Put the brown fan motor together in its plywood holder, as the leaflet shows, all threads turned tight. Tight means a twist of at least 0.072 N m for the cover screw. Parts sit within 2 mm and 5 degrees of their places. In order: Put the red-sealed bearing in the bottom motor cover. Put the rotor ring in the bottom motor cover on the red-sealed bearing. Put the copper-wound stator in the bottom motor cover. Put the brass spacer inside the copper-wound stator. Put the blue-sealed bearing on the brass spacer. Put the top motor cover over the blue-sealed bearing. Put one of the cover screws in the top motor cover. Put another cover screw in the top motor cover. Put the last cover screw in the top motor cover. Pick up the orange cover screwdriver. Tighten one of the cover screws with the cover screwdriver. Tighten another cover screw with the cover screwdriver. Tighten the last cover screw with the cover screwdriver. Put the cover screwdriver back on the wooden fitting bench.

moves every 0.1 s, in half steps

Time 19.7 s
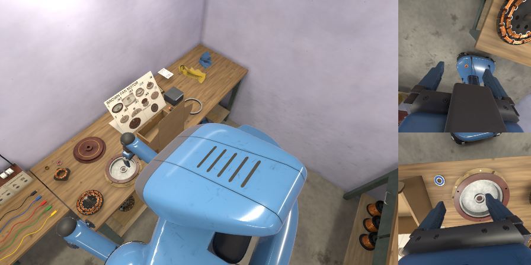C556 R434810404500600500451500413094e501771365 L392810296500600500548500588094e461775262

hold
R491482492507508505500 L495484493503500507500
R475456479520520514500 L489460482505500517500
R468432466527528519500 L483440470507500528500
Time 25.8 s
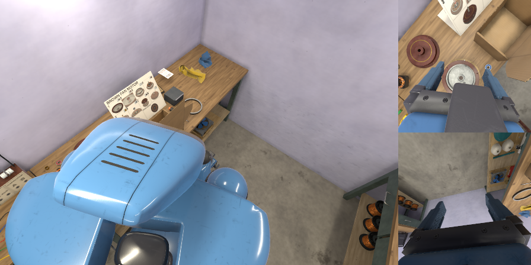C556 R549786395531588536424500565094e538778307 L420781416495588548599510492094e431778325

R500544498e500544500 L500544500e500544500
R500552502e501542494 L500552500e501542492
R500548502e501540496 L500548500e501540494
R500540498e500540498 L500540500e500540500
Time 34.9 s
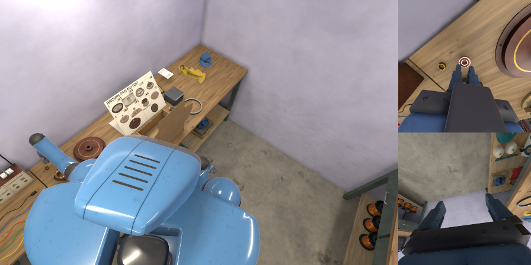C556 R549802395531588536424500565094e538796308 L312831407500600500598500519024e376766360

L500498500500500500531
hold
hold
hold
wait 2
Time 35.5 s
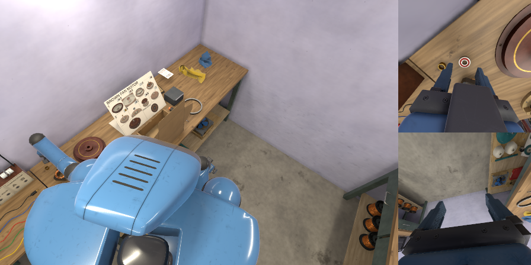C556 R549802395531588536424500565094e538796308 L312831407500600500598500519055e376766360

L500524498
L500548498
L500552498
L500542500
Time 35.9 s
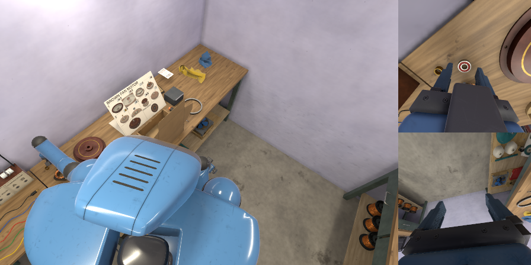C556 R549802395531588536424500565094e538796308 L312839407500600500598500519055e375765361

L502526500
hold
L500498500
hold
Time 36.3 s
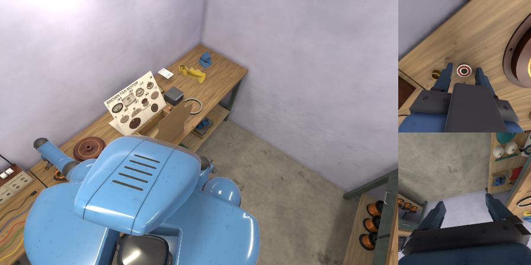C556 R549802395531588536424500565094e538796308 L312843407500600500598500519055e375764362

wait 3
L500500500500500500460
L500500500500500500460
L500498500500500500460
hold
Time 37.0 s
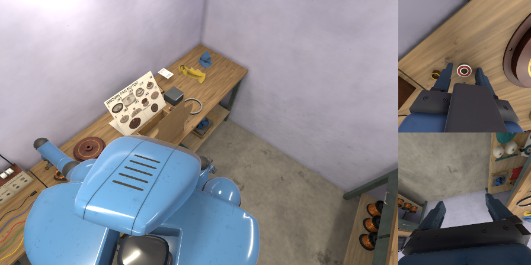C556 R549802395531588536424500565094e538796308 L312843407500600500598500519055e375764362

hold
L500500500500500500460
hold
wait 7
L498500500
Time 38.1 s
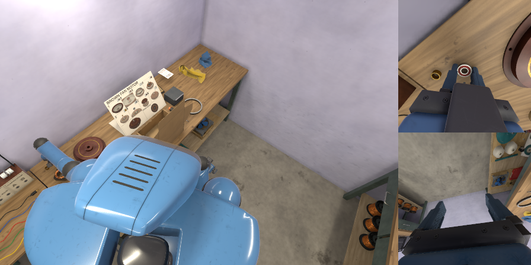C556 R549802395531588536424500565094e538796308 L312842407500600500598500519033e375764362

hold
hold
hold
R500496500 L500498498
R500484500e500486500 L500486498e500486500
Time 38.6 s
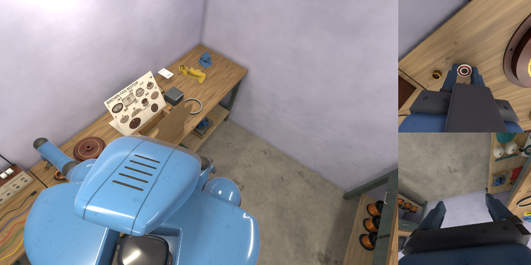C556 R549802395531588536424500565094e538796309 L312842407500600500598500519033e375764362

R500470500e500468498 L500470500e498466502
R500458500e500458500 L500456502e500456502
R500450498e499458506 L502448498e502462498
R500448498e499458506 L500448498e502462498
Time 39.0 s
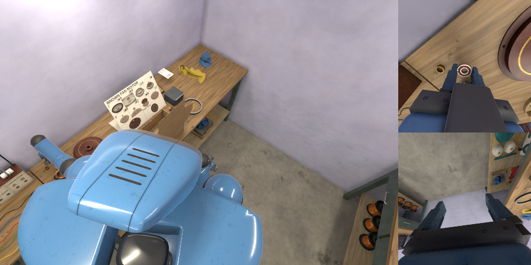C556 R549793395531588536424500565094e538788309 L312834407500600500598500519033e375756362

R500454500e500458502 L500452500e500460500
R500456500e500458500 L500456500e500458500
R500460500e500458498 L500460500e500458500
R500460498e500460498 L500458500e500458500
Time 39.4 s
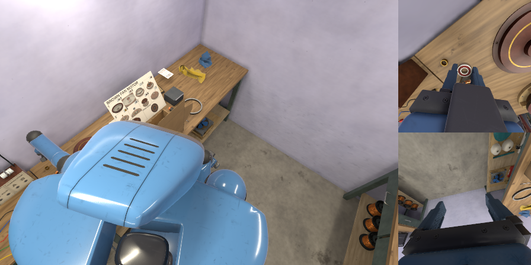C556 R549783395531588536424500565094e538779310 L312824407500600500598500519033e375747361

R500460498e500460500 L500458500e500460500
R502460500e500460500 L500460500e500460500
R502468500e501460494 L500468498e498456502
R500482500e502468490 L500480500e495462503
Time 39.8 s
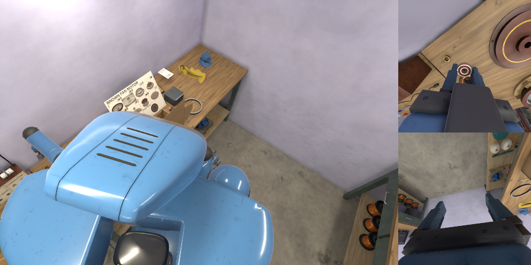C556 R549775395531588536424500565094e538770309 L312815407500600500598500519033e375737362

hold
hold
hold
L500498500
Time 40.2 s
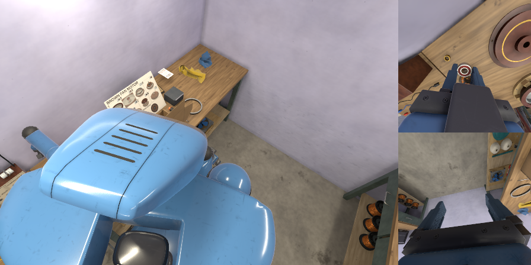C556 R549774395531588536424500565094e538768308 L312815407500600500598500519033e374735362

hold
L516500491
L541500479
L563502467
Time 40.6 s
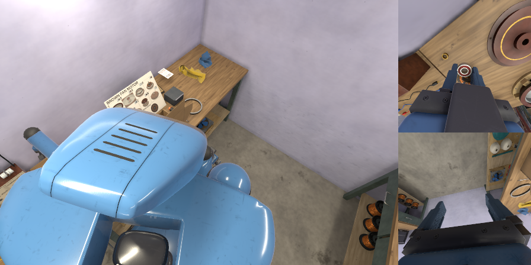C556 R549774395531588536424500565094e538768308 L315815405500600500598500519033e379742359

L579502458
L588504451
L591504450
L590504452
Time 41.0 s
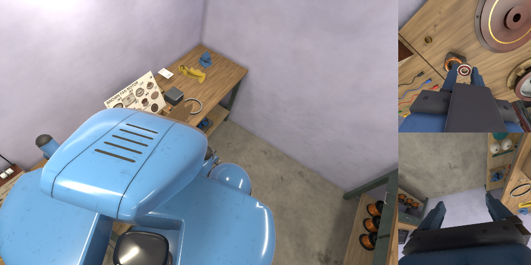C556 R549774395531588536424500565094e538768308 L334815395499600500598501519033e397758347

L590504452
L590504452
L592504452
L588504453
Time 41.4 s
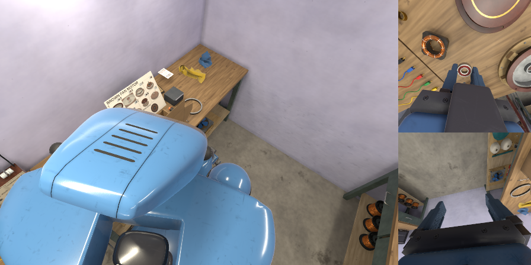C556 R549774395531588536424500565094e538768308 L353816385499600500598501519033e415766334

L579504456
L561502467
L530502483
hold
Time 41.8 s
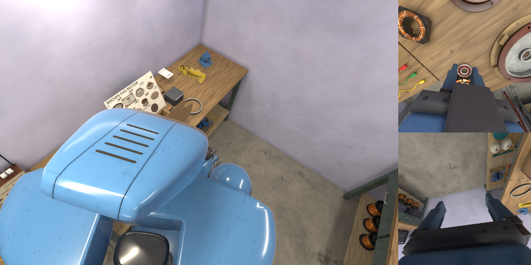C556 R549774395531588536424500565094e538768308 L366817378499600500598500519033e426768326

hold
hold
hold
B502498502
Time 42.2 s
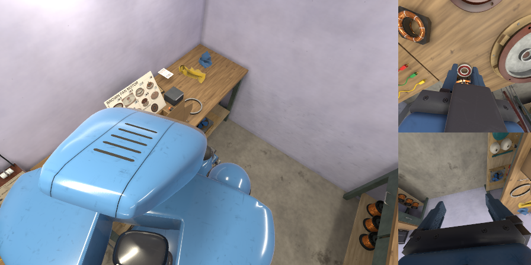C556 R549774395531588536424500565094e538768308 L366817378500600500598500519033e425768326

B506494506
L502498500 B510488511
B515483516
B520478521
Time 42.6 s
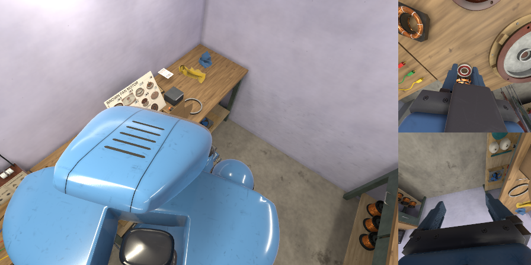C556 R550774400530588538422500563094e543768314 L368817378500600500598500522033e430768327

B524474526
B528470530
B531467534
B534463537
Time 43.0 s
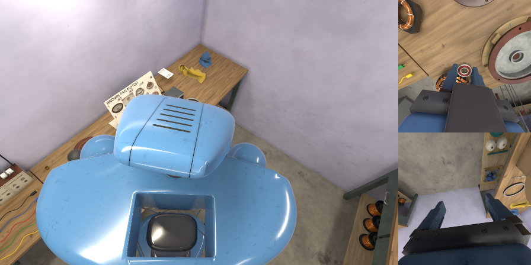C556 R555774417526588540417500555094e555768330 L375817378500600500595500531033e441768333

B537461540
B540459542
B541457543
B542455544
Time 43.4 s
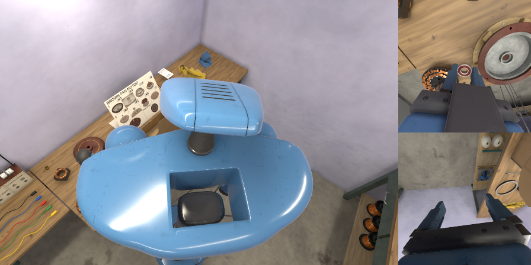C556 R559774441521588543410500544094e569768354 L385817379500600500591500542033e456768343

B542455546
B542456545
B542457544
B541458543
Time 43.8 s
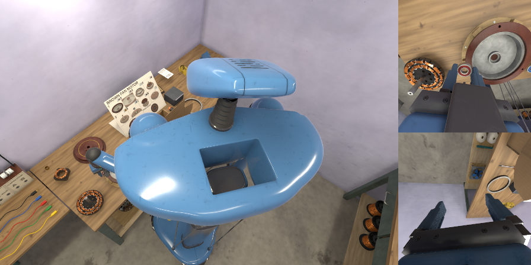C556 R559774467515588545405500532094e581768383 L396817382500600500584500555033e470768356

B538459541
B535462538
R500498498 B533465536
B530468532
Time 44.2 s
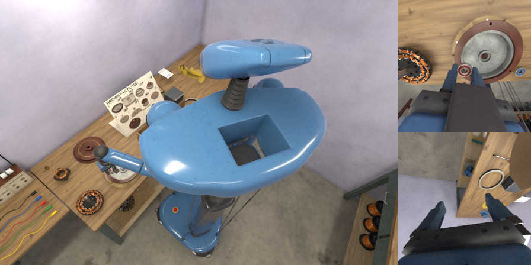C556 R556774490509588547402500520094e588768409 L404817386500600500577500564033e482768369

B525472528
B521477523
B517481519
B513486514
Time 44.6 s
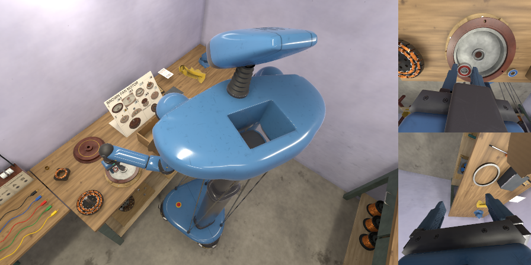C556 R553774504506588547401500513094e591768425 L409817389500600500572500570033e488768377

B508491509
hold
hold
hold
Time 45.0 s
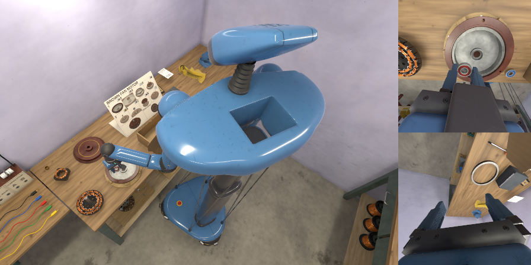C556 R552774507505588547401500511094e592768428 L410817389500600500571500571033e489768379

hold
hold
hold
R496528520493502503460 L513516529500494500500
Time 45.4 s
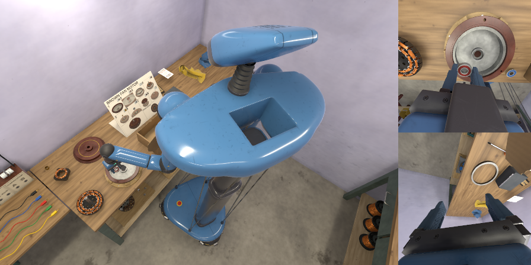C556 R552774506505588548401500511094e592768428 L410817389500600500571500571033e489768379

R491558537485506505460 L523536551500488500500
R489574547481508505460 L523552551500486500500
R489580551480508507460 L517556538500488500500
R488582553479510506460 L509550520
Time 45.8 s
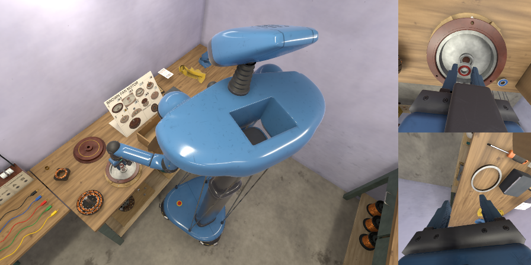C556 R550789516504593535401498517060e588768434 L415827399500600499564500577033e492768379

R488582553479510506500 L503538505502498500500
R486582552479510506500 L500520500
R487582550479510504500 L500506500
R489582551479508504500
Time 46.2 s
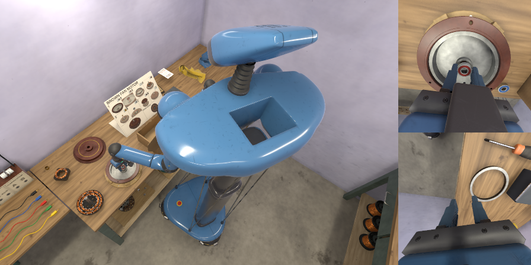C556 R547808527503598518403498525034e582766447 L415833400500600500563500578033e492768379

R488580553481508505500
R489572547483508505500
R491560539483508503500
R492546531487506502500
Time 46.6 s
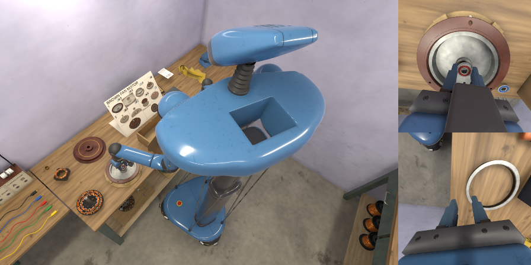C556 R545824537501600504405500531034e577760462 L415833400500600500563500578033e492768379

R494532521492504501500
R498516510
hold
hold
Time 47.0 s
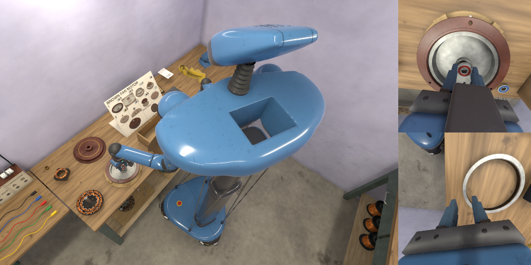C556 R544829540501600500406501533034e575758468 L415833400500600500563500578033e492768379

hold
hold
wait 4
R498500502 L500498498
hold
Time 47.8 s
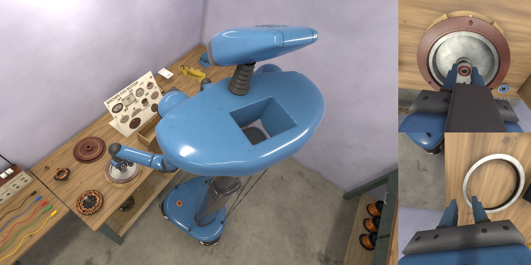C556 R544829540501600500405501533034e575757468 L415833399500600500563500578033e492768379

hold
hold
L500506498
L501512496
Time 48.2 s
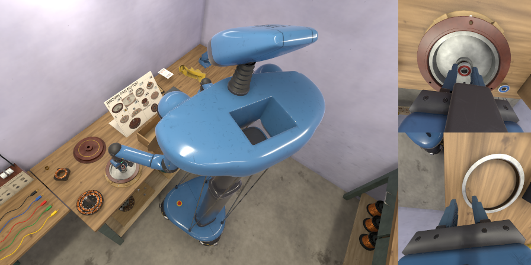C556 R543829541501600500405501533034e574757468 L415833399500600500563500578033e492768379

L501516496
L500518498
L500512500
hold
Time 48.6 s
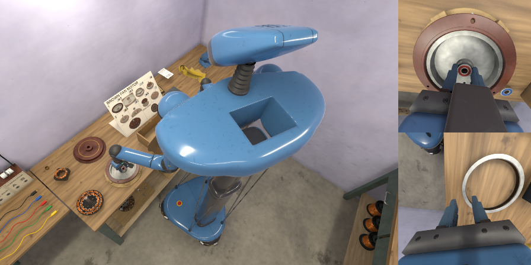C556 R543829541500600500405500533034e574757468 L415836399500600500563500578033e492768379

hold
hold
L500498498500500500510
L500500498500500500508
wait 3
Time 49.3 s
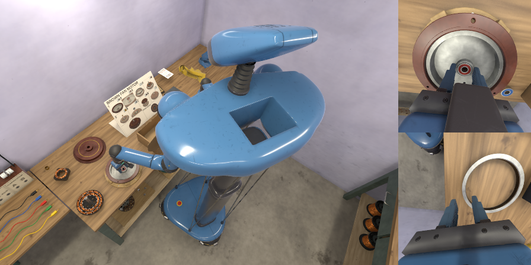C556 R543829541500600500405501533034e574757468 L415837399500600500563500578041e492768379

L500498500
hold
hold
hold
R500518498500500502500
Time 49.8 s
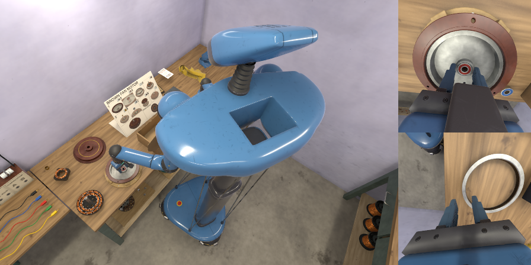C556 R543829541500600500405500533034e574757468 L415836399500600500563500578041e492768379

R499536496
R499542496
R499542496
R501544496
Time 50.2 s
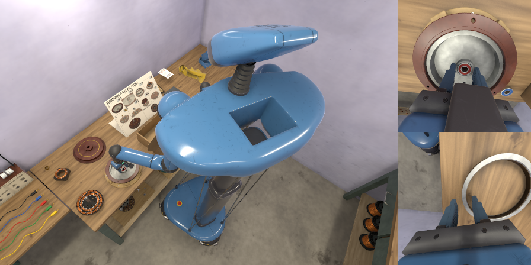C556 R543839540500600500405500533034e574757469 L415836399500600500563500578041e492768379

R500540498
R500524500
hold
hold
hold
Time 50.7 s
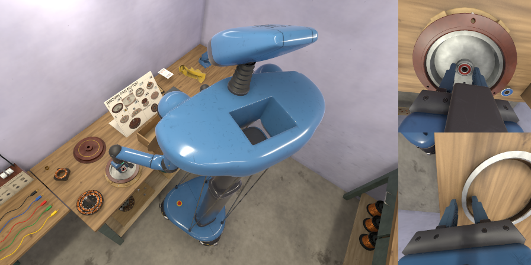C556 R543843540500600500405500533034e573755471 L415836399500600500563500578041e492768379

hold
hold
R500500500500500500465
hold
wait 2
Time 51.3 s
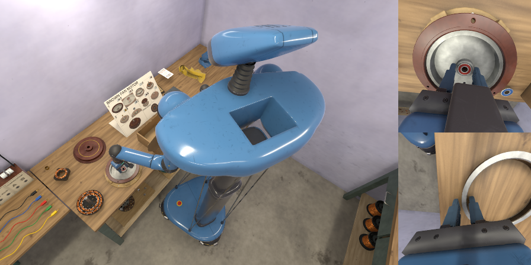C556 R543843540500600500405500533016e573755471 L415836399500600500563500578041e492768379

hold
hold
hold
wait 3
R500480500 L500468500
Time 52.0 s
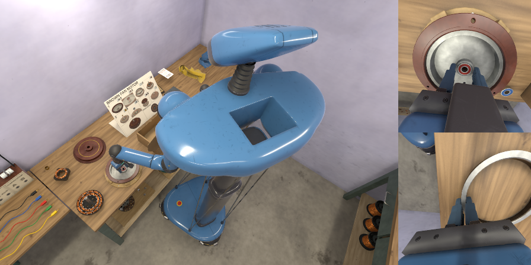C556 R543843540500600500406500533011e573755471 L415836399500600500563500578041e492768379

R502460498 L502438500
R507442493 L518422501
R516434479 L536420501
R526446448 L553422502
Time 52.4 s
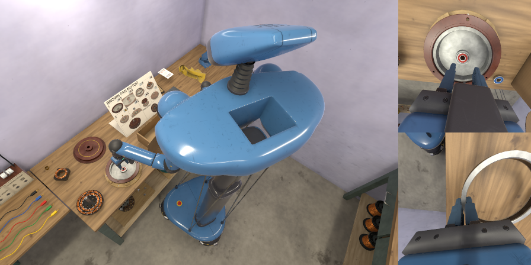C556 R545833537501600499405501533011e576759465 L418821400500600500563500578041e496768378

R531464418 L562428503
R529482400 L562438503
R522490394 L552450504
R520498392 L530472502
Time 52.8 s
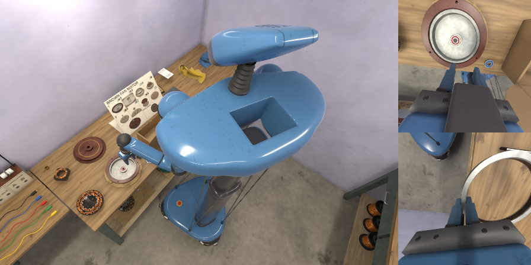C556 R552828517500600500406500533011e584766444 L431807401499600500563500578041e504768375

R520500392 L510492500
R522502392
R526502393
R532502394
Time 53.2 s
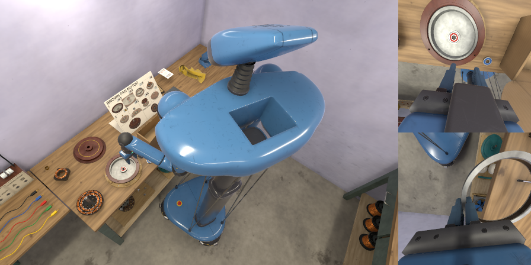C556 R557829494501600500406501533011e594768423 L432806401500600500563500578041e505768375

R534502396
R534502407
R529502420
R517500454
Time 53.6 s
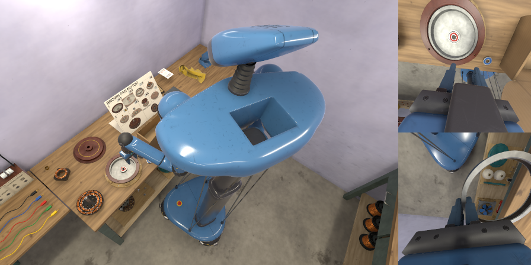C556 R564830473501600500406501533011e606764405 L432806400500600500563500578041e505768375

R503498486
R498498502
R498498502501500504500
hold
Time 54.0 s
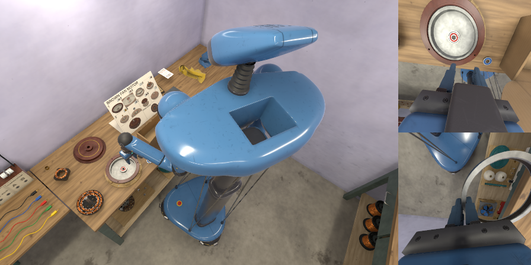C556 R565830471500600500405500533011e607763404 L432806401500600500563500578041e505768375

hold
hold
hold
B499501500
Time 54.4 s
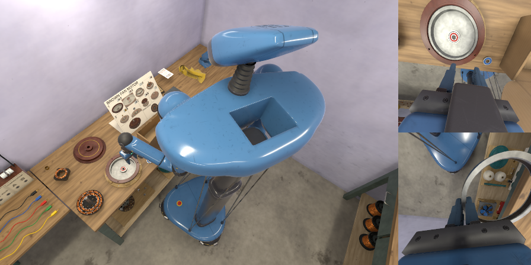C556 R565830471500600500405500533011e607763404 L432806401500600500563500578041e505768375

B498504500
B496508500
B494513500
B492517500
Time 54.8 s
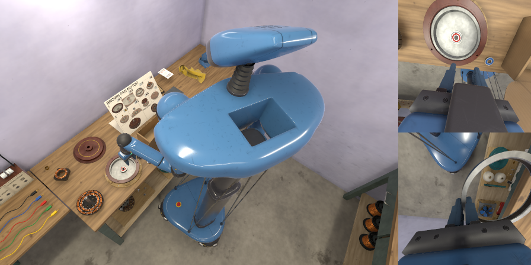C556 R563830469500600499405500533011e605763401 L430806398500600500563500578041e503768372

L497500495500500500500 B490521500
B488524500
B487527500
R500496500501500504500 B485531500
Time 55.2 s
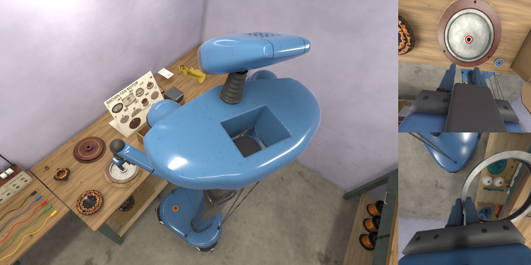C556 R556830459500600500405500533011e598763391 L423806388500600500563500578041e496768363

B483534500
B482537500
B481539500
B480541500
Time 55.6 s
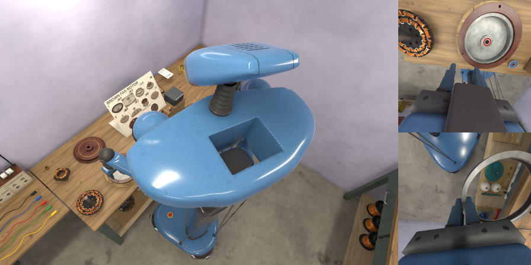C556 R545830445499600500405499533011e587763377 L413806374500600500563500578041e486768348

B480542500
B479543500
B478544500
B478544500
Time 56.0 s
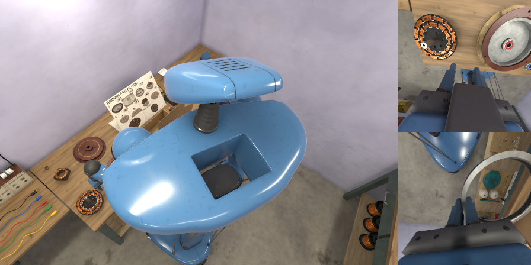C556 R533830427499600500405499533011e575763360 L400806357500600500563500578041e473768331

B479544500
B479544500
R498496500 B479543500
B480541500
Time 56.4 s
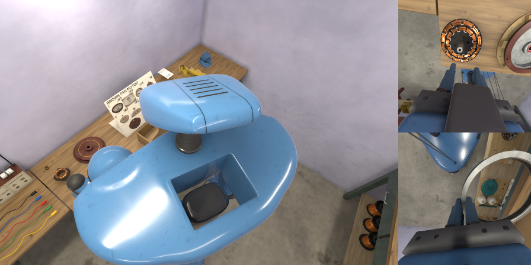C556 R520830410499600500405499533011e562763342 L387806339500600500563500578041e460768314

B481539500
B482537500
B483534500
B485532500
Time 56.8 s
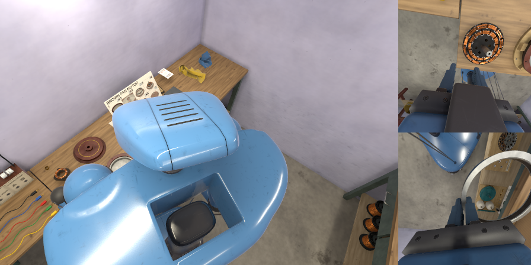C556 R509830395499600500405499533011e552763327 L377806324500600500563500578041e450768299

B486529500
B488525500
B490521500
B492518500
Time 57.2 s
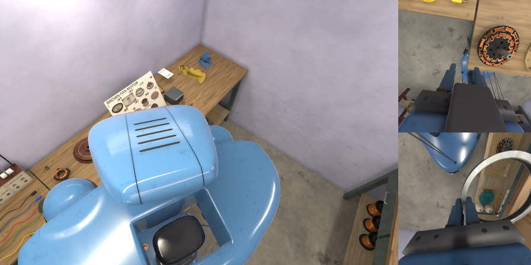C556 R502830385499600500405499533011e544763317 L369806314500600500563500578041e442768289

B493514500
B495509500
B497505500
hold
